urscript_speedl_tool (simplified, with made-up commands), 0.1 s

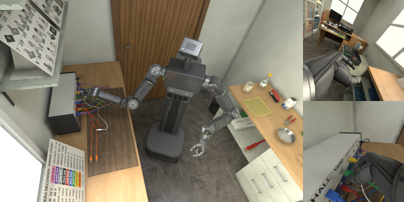R -493 1086 932, -65 73 -20, -26 3 97, 3, tips 13 28 105, 13 50 105, 6 38 53, -8 36 47, -18 35 43. L 362 1080 490, -86 37 -34, -41 -11 90, 13, tips 13 -21 104, 13 -57 105, 5 -36 63, -8 -34 55, -18 -33 50. Base. Camera 1282, 6 76 65, 100 -8 0

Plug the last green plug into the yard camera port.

right: speedl(in_tool([0.013, 0.000, 0.011, 0.00, 0.00, 0.00]), a=5)
right: rq_move(255)
right: set_thumb([0.000, 0.000, 0.000])
right: set_index([0.000, 0.000, 0.000])
right: set_middle([0.000, 0.000, 0.000])
right: set_ring([0.000, 0.000, 0.000])
right: set_little([0.000, 0.000, 0.000])
left: speedl(in_tool([0.000, 0.000, 0.000, 0.00, 0.00, 0.00]), a=5)
left: rq_move(213)
left: set_thumb([0.000, 0.000, 0.000])
left: set_index([0.000, 0.000, 0.000])
left: set_middle([0.000, 0.000, 0.000])
left: set_ring([0.000, 0.000, 0.000])
left: set_little([0.000, 0.000, 0.000])
set_base([0.000, 0.000, 0.00])
